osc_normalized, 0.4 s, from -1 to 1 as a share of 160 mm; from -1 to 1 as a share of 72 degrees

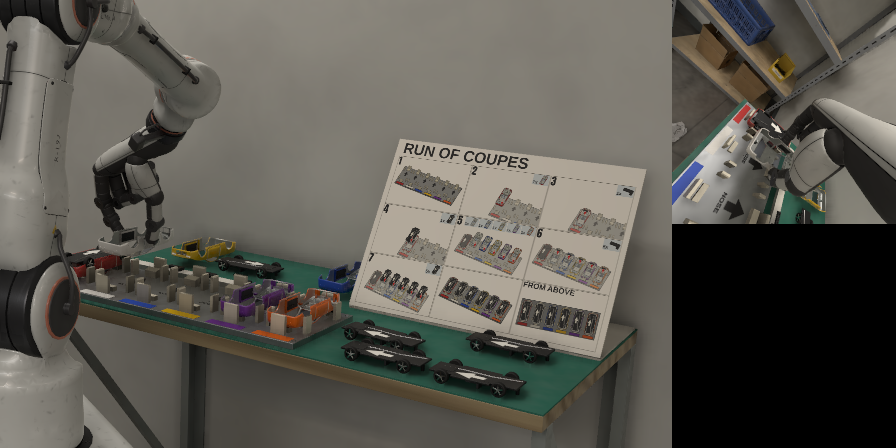R 371 451 89, 19 12 -97, -48 88 2, 32, tips 21 29 176, 21 101 178, 9 64 89, -14 61 79, -31 60 72. Base. Camera -260 -1224 497, 51 83 -21, 86 -51 5

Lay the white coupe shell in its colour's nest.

[-0.063, -0.083, -0.132, 0.000, 0.000, 0.000, 0.75, 0.000, 0.000, 0.000, 0.000, 0.000, 0.000, 0.000, 0.000, 0.000, 0.000, 0.000, 0.000, 0.000, 0.000, 0.000, 0.000, 0.000, 0.000]
